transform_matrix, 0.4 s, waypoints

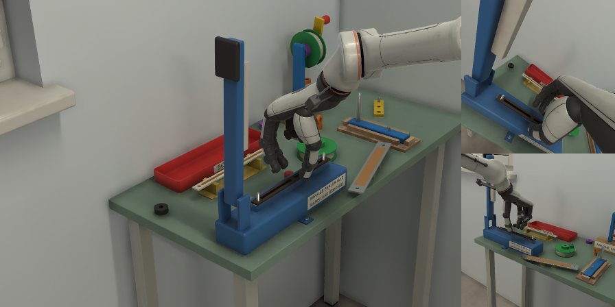R 511 -229 98, 0 0 -100, 96 -30 0, 42, tips 21 35 176, 33 98 178, 9 98 178, -14 57 94, -31 55 84. Camera 23 1018 831, 40 -79 -46, -90 -43 -4
matrix: 0.295 0.955 -0.003 0.511 0.955 -0.295 -0.003 -0.229 -0.004 -0.002 -1.000 0.098; gripper: 0.042; thumb: 0.021 0.035 0.176; index: 0.033 0.098 0.178; middle: 0.009 0.098 0.178; ring: -0.014 0.057 0.094; little: -0.031 0.055 0.084

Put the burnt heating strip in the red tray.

matrix: 0.295 0.955 -0.003 0.510 0.955 -0.295 -0.003 -0.229 -0.004 -0.002 -1.000 0.081; gripper: 0.028; thumb: 0.021 0.042 0.176; index: 0.033 0.090 0.178; middle: 0.009 0.089 0.178; ring: -0.015 0.057 0.094; little: -0.030 0.055 0.084
